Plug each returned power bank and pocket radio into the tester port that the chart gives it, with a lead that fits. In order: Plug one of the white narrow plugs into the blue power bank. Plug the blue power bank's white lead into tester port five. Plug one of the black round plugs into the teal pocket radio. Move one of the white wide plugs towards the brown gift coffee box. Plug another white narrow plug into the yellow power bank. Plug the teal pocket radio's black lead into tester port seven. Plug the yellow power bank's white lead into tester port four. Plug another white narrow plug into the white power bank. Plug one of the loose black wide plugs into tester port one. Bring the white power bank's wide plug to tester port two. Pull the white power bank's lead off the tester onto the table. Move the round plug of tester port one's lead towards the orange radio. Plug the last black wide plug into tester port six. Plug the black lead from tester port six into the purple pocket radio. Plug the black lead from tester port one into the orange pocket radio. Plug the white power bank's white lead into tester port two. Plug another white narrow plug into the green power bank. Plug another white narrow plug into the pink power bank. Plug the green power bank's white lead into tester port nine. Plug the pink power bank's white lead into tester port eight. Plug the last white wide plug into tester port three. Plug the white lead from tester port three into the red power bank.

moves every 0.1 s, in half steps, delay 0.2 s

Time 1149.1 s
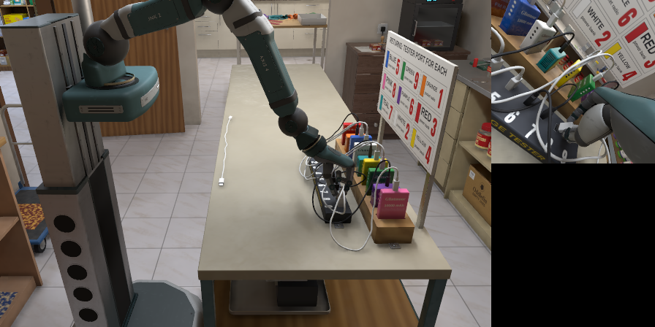C526 R563642491509599487599490492004t513533625i516559626m506545563e486516506

R500500510504504501500t503508498i501493498m500499502
R500500510504504499500i501492498
R500500510504502499500t502509498i501493498
hold
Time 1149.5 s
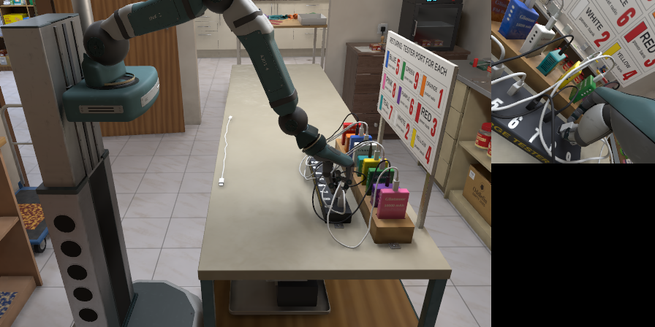C526 R563642493509599490599490489004t514533625i516559626m506544565e486516507

Rm500500501
hold
hold
hold
hold
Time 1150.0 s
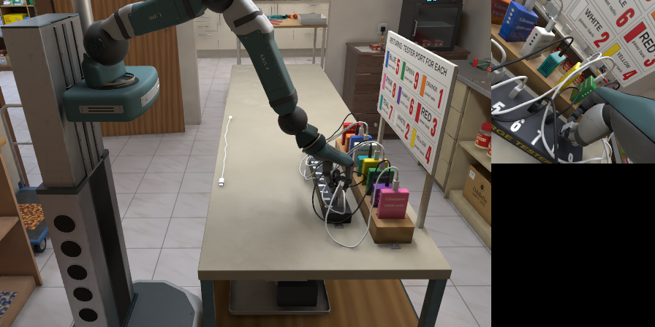C526 R563641494509599491599490489003t513533625i516560626m506544566e486516507

hold
hold
hold
hold
Rt502507498
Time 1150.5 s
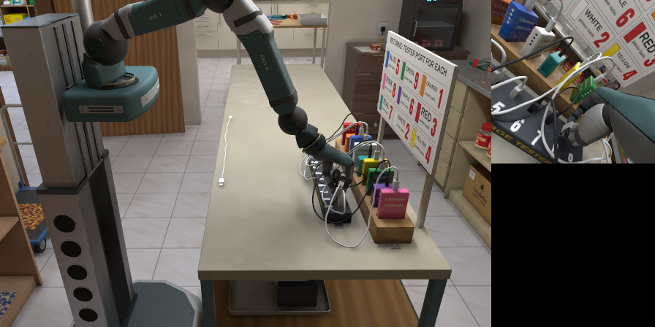C526 R563641494509599491599490489003t513533625i515560626m506544566e486516507

Rt502508498m500500501
hold
hold
hold
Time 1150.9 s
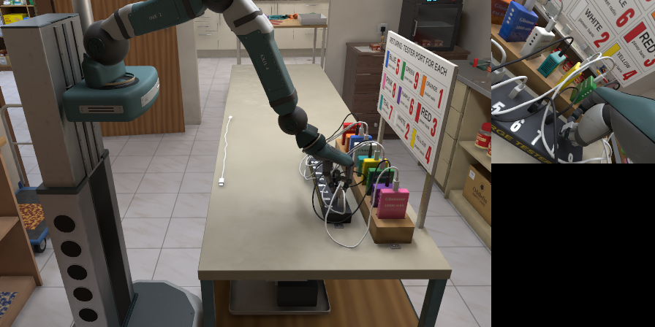C526 R563641494509599491599490489003t513533625i516560626m507544566e486516507

hold
Rt502507498i501493498
R500502502502502500500t503511497i502489497
R499502502t503516495i503484495m500500499
R498502500506506499500t503518494i503482493m500501498
R500504500508510500500t503516495i502484494
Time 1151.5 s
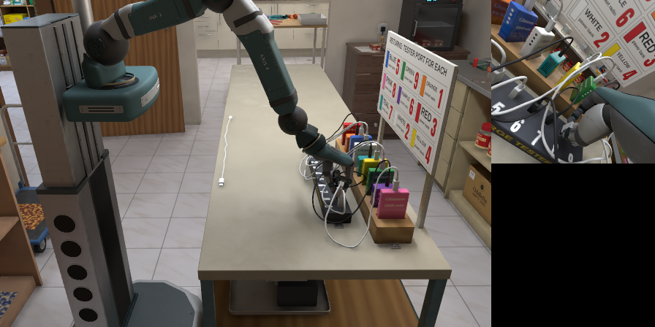C526 R563642494509599491599490488003t513534625i516559626m507544566e486516507

R500504500508510500500t504518494i503482493m500501498
R500506500508508498500t505520493i504480492
R499508502506508499500t505522492i504478491
R499508502506506499500t505523492m500500499
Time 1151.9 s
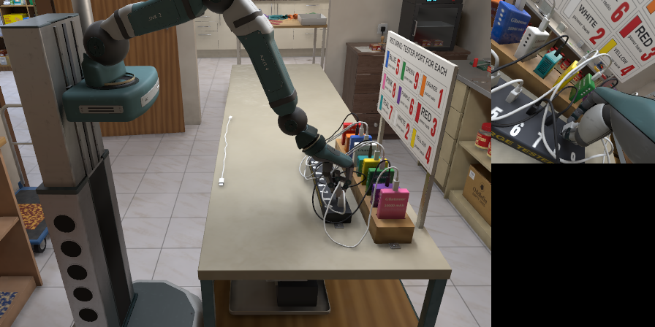C526 R563642494510599496598490481003t512534624i516559626m507545564e486516507

R500508502
hold
R500508502500500502500
hold
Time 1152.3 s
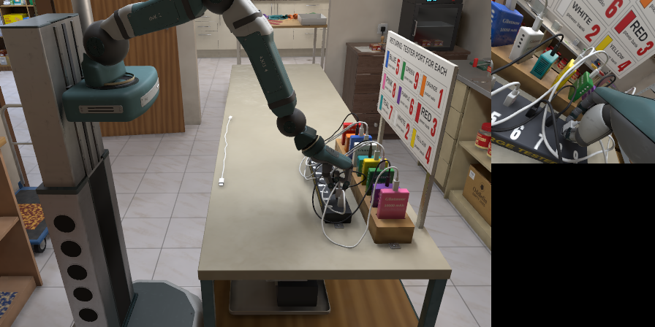C526 R563642494511599498597489478002t511535624i519558626m507545563e487516507

hold
R500506502506506499500
R500506500510512498500
R500508500512512497500
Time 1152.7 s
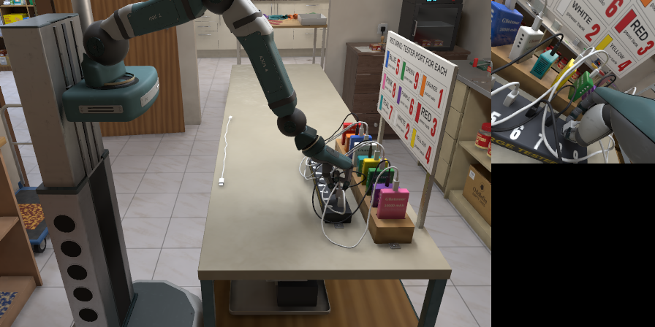C526 R563642494510599499597490477002t511535624i519558626m507545563e486516506

R499508502510512498500
R499510502508510498500
R500512502506506499500
R500514502
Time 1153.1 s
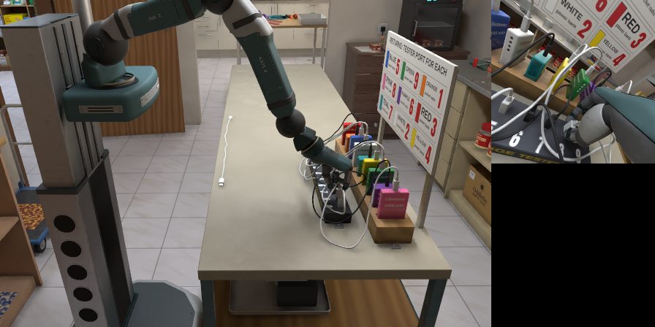C526 R563642494513599505594490467001t510535624i519558626m507545563e486516506

R500516502
hold
hold
hold
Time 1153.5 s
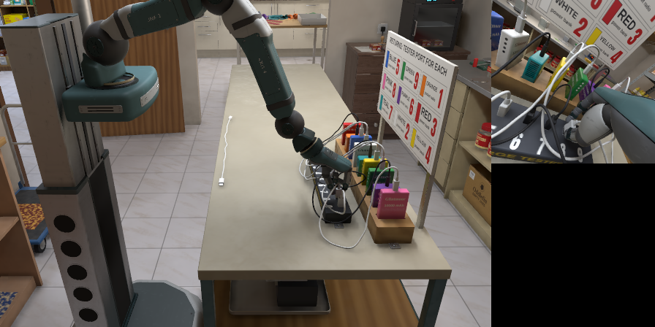C526 R563643494514599507593489466001t510535624i519558626m507545562e487517506

hold
hold
hold
hold
hold
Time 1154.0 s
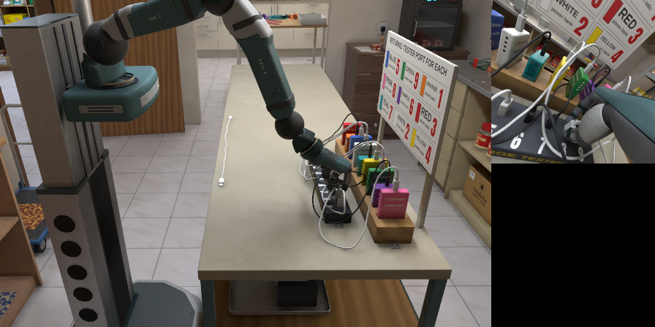C526 R563643494514599507593490465001t510535624i519558626m507545562e487517506

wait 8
Rt508525490i501475488
R502512501t508527489i502473487
R502514501502502500500
R500516502504504499500t509528489
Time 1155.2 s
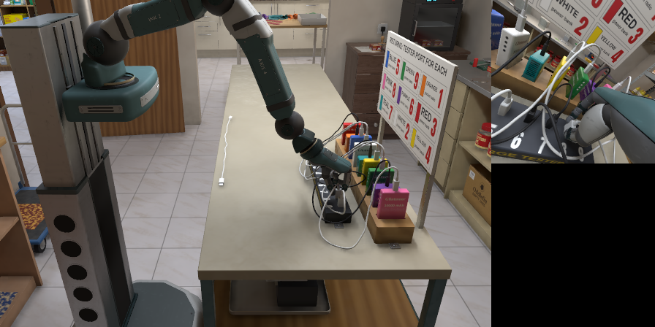C526 R563643494514599507593489465001t509535624i517558626m507545562e487517506

R500518500i505473487
hold
R502514500
hold
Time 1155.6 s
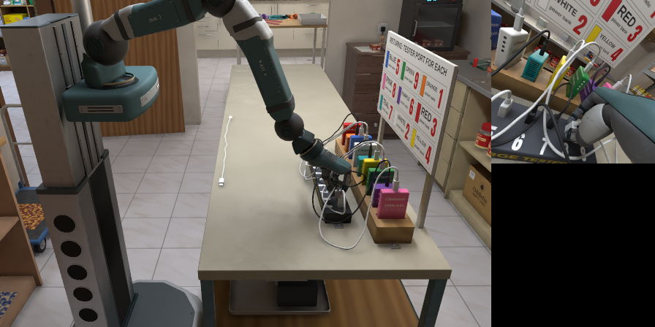C526 R563644494515599508593489464001t508535624i516558626m507545562e487518506

R500512500
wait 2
R500514502499498502500
R500516502
R500516502499498502500
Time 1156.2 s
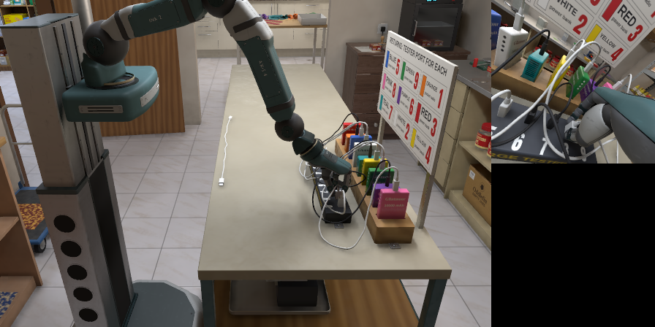C526 R563644494514599508593489464001t508535624i516558626m507545562e487518506

hold
hold
R500508500500500500500
R500502500t508520493i503481492m500500502
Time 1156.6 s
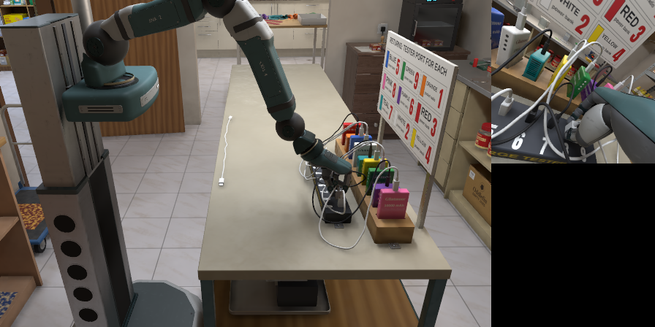C526 R563644494513599507593490465001t508535624i516558626m507545562e487518506

R500502502t507503498i500498498m500499507
R500502502t507492500i499509500m500499507
Rt507490501i499511500m499499509
R500498502t505490501i499510500m499500508
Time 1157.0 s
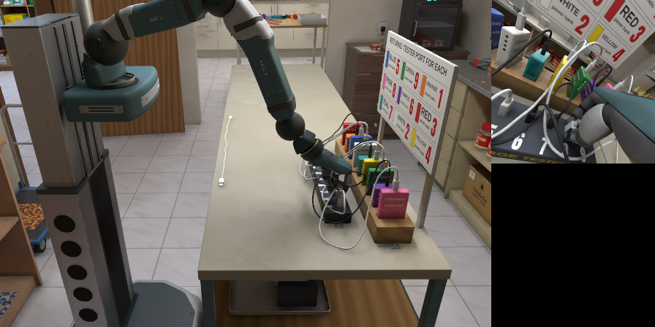C526 R563644494513599507593490465003t510534624i516560625m507544566e487518506

R501486504t501495500i500505500m499500508
R501474504500498500500t500499500i500501500
R499462504497494503500t499501500i500499500
R495454503491488506500m501500500
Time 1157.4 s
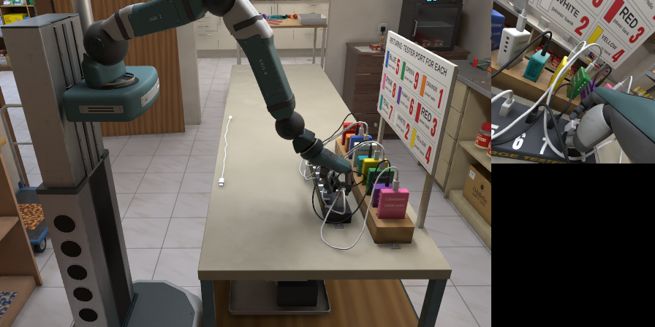C526 R563642494513599507593490465017t516524624i516570625m506543575e486515506

R489448497483478513500m501500499
R479446491476470518500m500500498
R450450490480474517500
R423454490487482514500
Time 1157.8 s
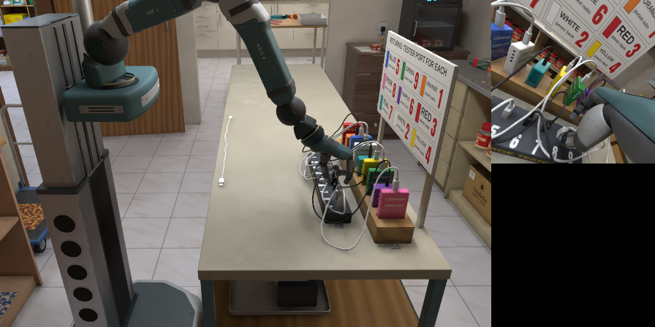C526 R561632494507600499597493478016t516525624i516569625m506543576e482506507

R403464493494494508500
R394470496499502502500
R395468501502508500500
R402458510506512499500
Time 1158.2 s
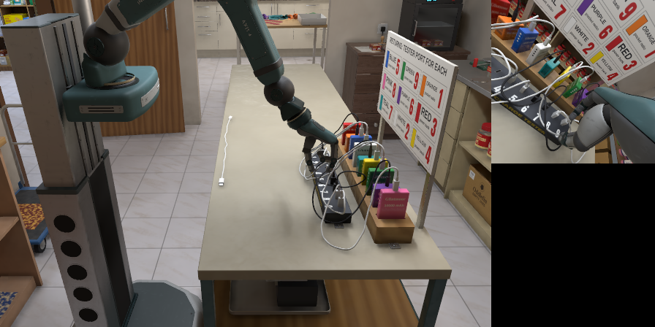C526 R543623492499599490599499488016t515525624i516569625m506543575e472492507

R422444528512516497500
R446436548519518495500
R459452574523516494500
R464478594525512494500
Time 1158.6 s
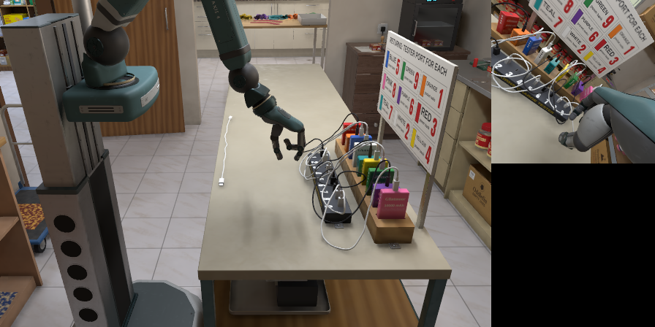C526 R525612497502600496598498479016t515525624i516569625m506543575e458479511

R466500601523508494500
R466510603523506494500
R466516603524502496500
R468516597522500497500
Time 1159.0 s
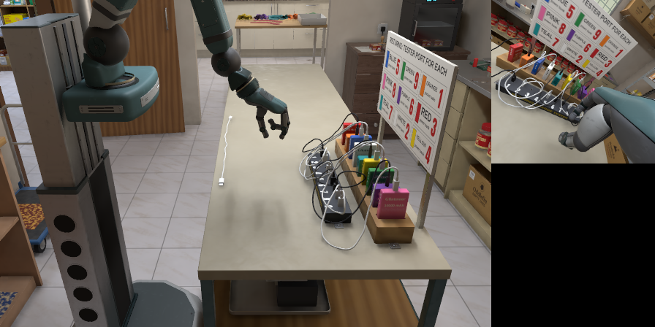C526 R517608516507599512596497471016t515525624i516569625m506543575e454475519

R475514582518500498500
R481510565515500500500
R489506538508500500500
hold
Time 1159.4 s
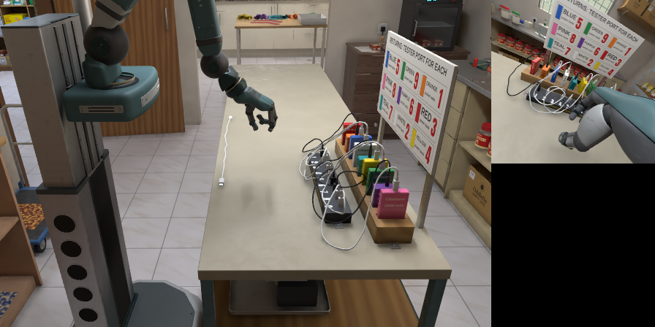C526 R511611535509596526595499470016t515525624i516569625m506543575e456477526

hold
hold
hold
hold
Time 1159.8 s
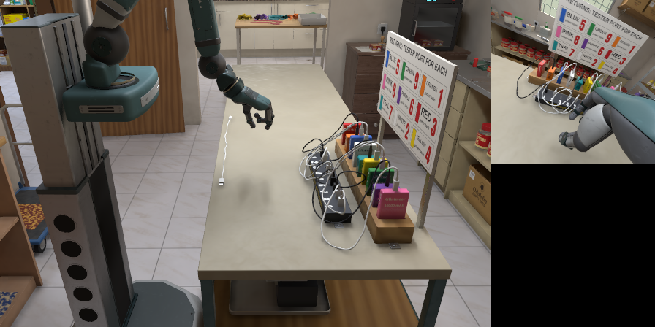C526 R510612538509595528595500470016t515525624i516569625m506543575e457477527

hold
R500500502
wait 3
R500500498 B500500499
B499500495
B498500487
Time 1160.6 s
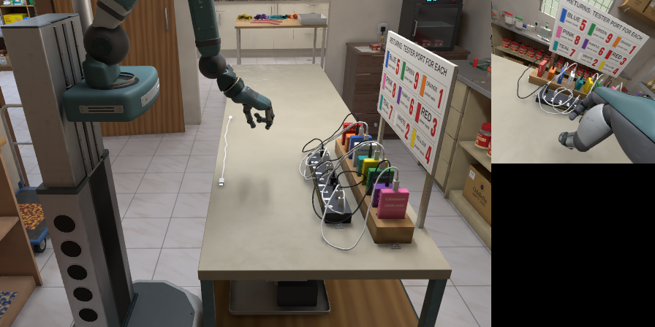C526 R510612538509595528595500470016t515525624i516569625m506543575e457477527

B497500479
R501500498 B496500472
B495500466
B494500459
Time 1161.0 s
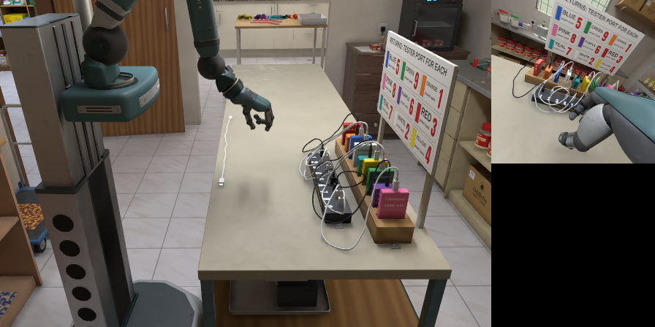C526 R509612533510595528594500466016t515525624i516569625m506543575e456477524

B493500453
B493500448
B492500442
B491501437
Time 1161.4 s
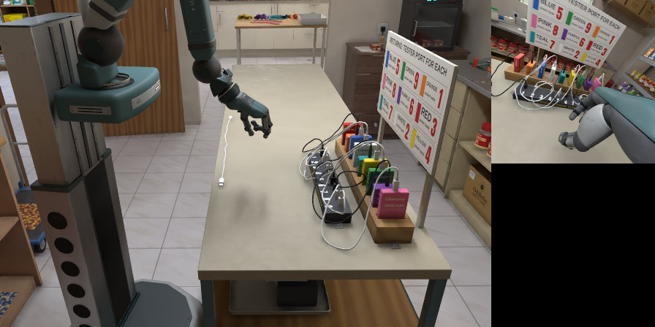C526 R507612518514596526589500454016t515525624i516569625m506543575e452477515

B490501433
R498500499 B490501429
B489501425
B489501422
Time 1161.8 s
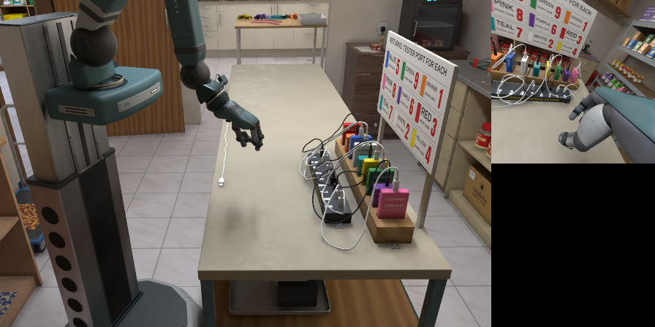C526 R500612497519596523578500438016t515525624i516569625m506543575e445477504

B488501420
B488501418
B488501417
B488501415
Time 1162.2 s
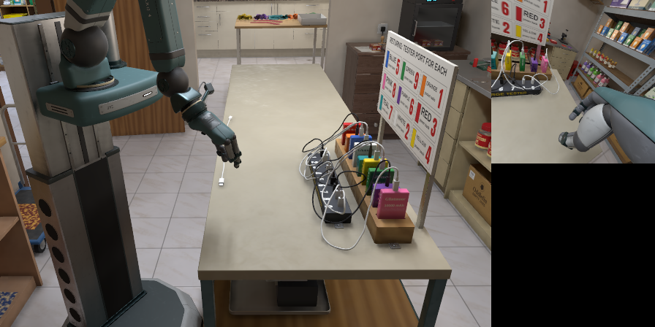C526 R485612473523596518561500421016t515525624i516569625m506543575e434477493

B488501415
B488501415
B488501416
B488501418
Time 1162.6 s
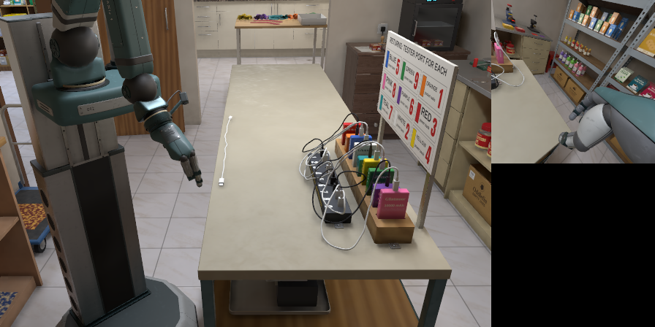C526 R464612453527596511539500408016t515525624i516569625m506543575e420477485

B488501421
B489501424
B490501426
B490501430
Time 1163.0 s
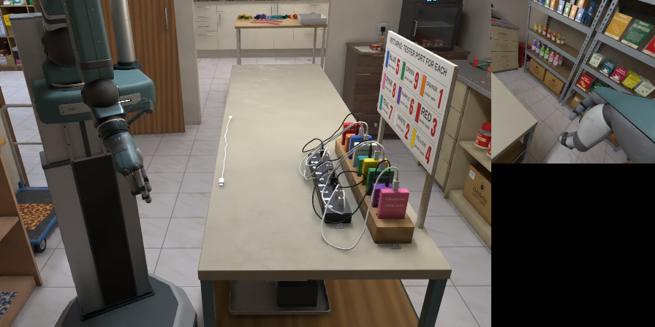C526 R440612438529596505516500401016t515525624i516569625m506543575e405477481

B490501434
B491501439
B492501444
B493501450
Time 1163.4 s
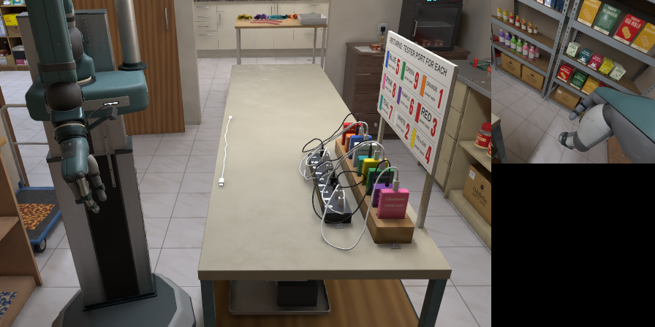C526 R417612431530596498495500400016t515525624i516569625m506543575e391477480

B494501456
R500498500 B495501462
B495501468
R500500500 B496501475
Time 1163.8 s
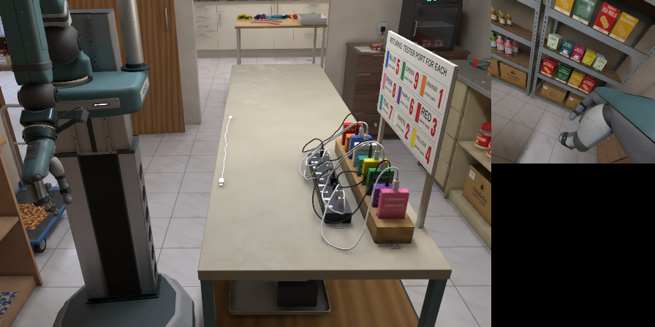C526 R400612429529596494480500402016t515525624i516569625m506543575e383477481

B498501482
R502500500 B499501489
B500501494
B507500498
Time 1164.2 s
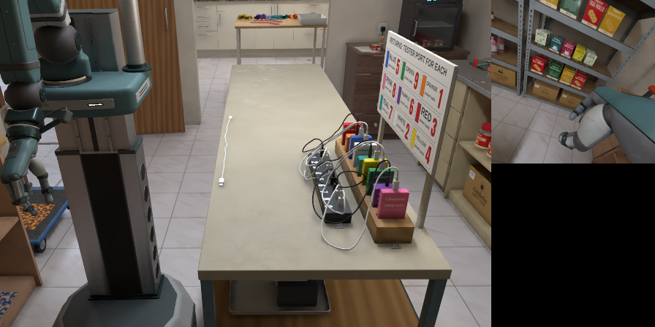C526 R392612429529595492474500404016t515525624i516569625m506543575e379477482

B520501500
B534500499
B545500495
B554500495
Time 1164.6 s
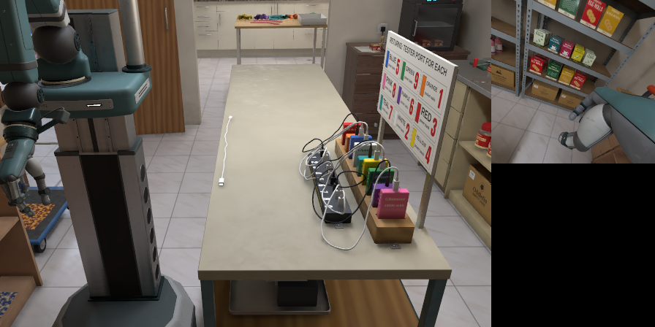C526 R393611425529595492474499403016t515525624i516569625m506543575e379477474

B560500497
B562500496
B560499497
B555499497
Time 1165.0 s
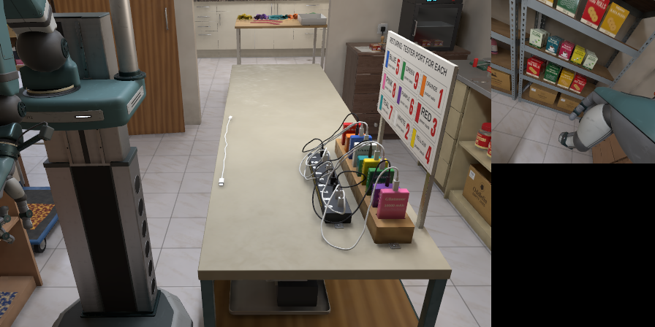C526 R393612400529595492474500404016t515525624i516569625m506543575e380477449

B547499499
B535500500
B522500500
hold
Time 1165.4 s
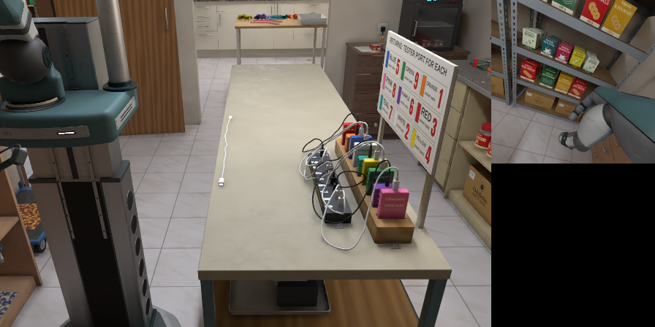C526 R392612377529596492473500404016t515525624i516569625m506543575e380477429

B502500504
B501500513
B502500520
B503500526
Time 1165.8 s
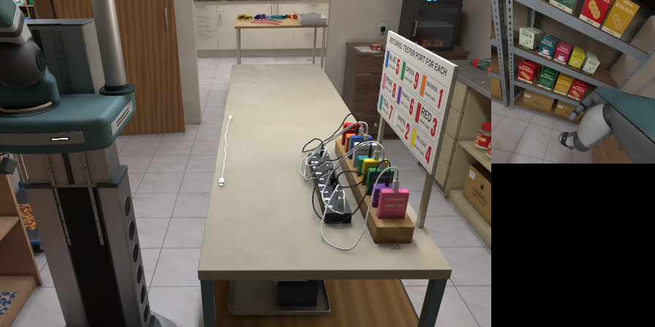C526 R393612374529595492474500404016t515525624i516569625m506543575e380477426

R500500502 B505500532
R500500502 B506500539
R502500500 B506500544
B507500549
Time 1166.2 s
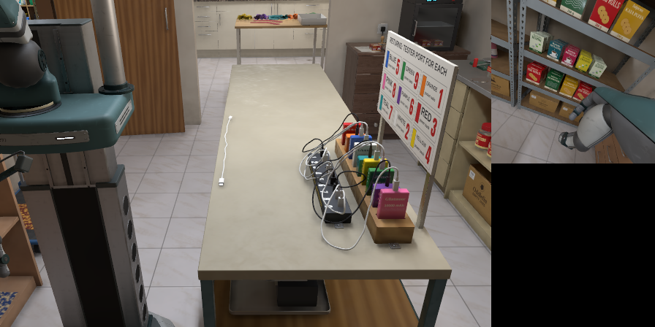C526 R402612374529595494482500402016t515525624i516569625m506543575e386477425

R500500502500500500500 B508500555
R500500500 B509500560
B510500565
R502500500 B510500569
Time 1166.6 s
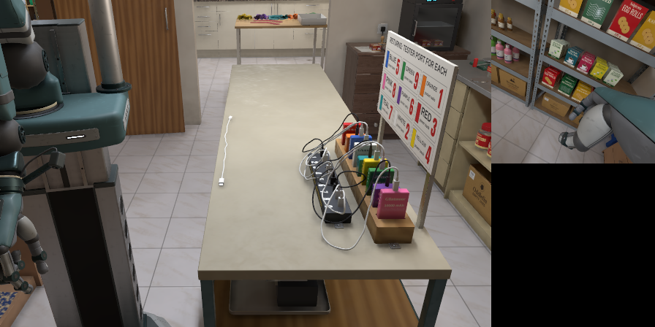C526 R420612376530595499497500400016t515525624i516569625m506543575e397477424

B511500573
B512500577
B512501580
B512501582
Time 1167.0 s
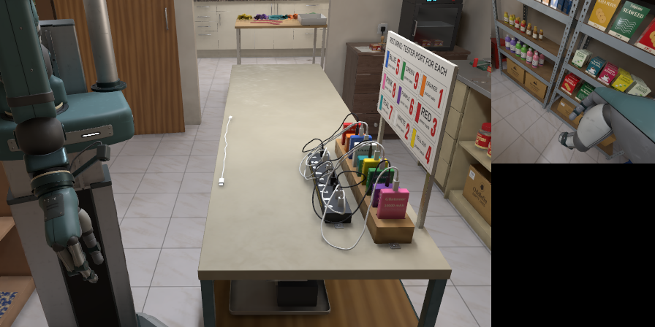C526 R444612384529595505518500402016t515525624i516569625m506543575e411477426

B512501583
B513501584
B513501585
B513501585
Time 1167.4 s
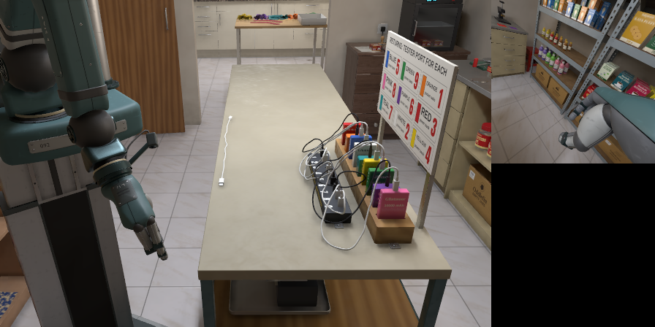C526 R468612399527595513542500409016t515525624i516569625m506543575e426477432

B513501585
B512501584
B512501582
B512501580
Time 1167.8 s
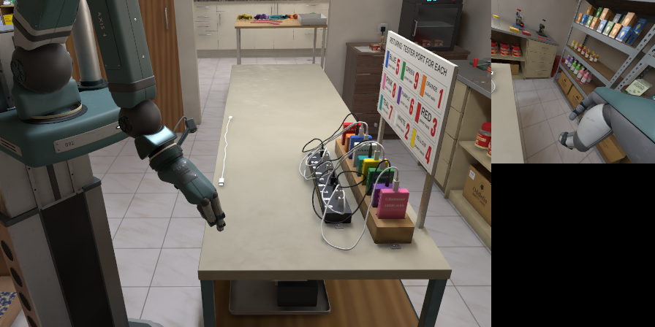C526 R489612420523595519563500423016t515525624i516569625m506543575e440477441

B512501576
B511501574
B510501570
B510501565
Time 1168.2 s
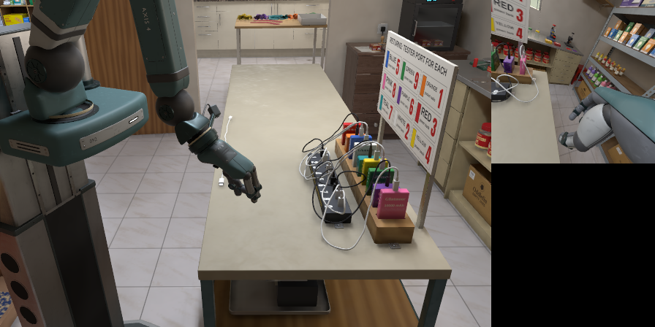C526 R503612444518595524580500440016t515525624i516569625m506543575e450477453

B509501561
B508501555
B508501550
B507500544
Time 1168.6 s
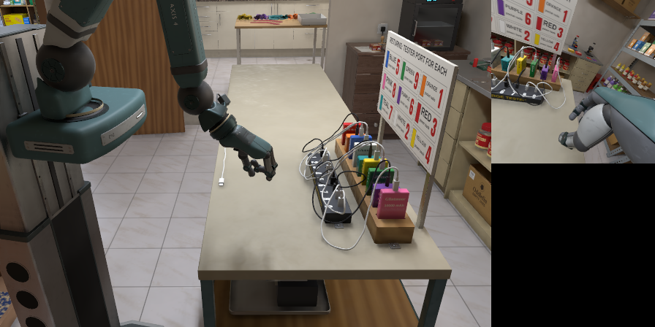C526 R509612465513595527590500457016t515525624i516569625m506543575e455477463

B506500538
R500500498 B505500532
B504500526
B502500519
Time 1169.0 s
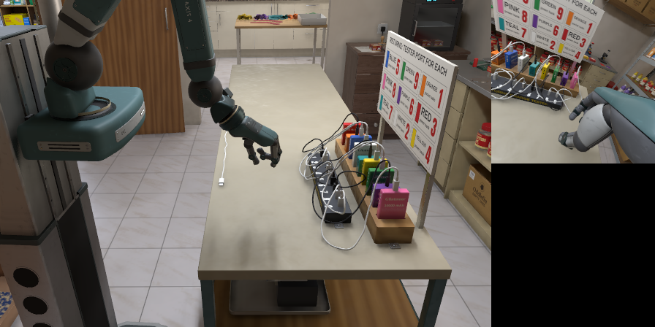C526 R512612480509595528595500468016t515525624i516569625m506543575e458477470

B501500513
R500498498
hold
R500500500
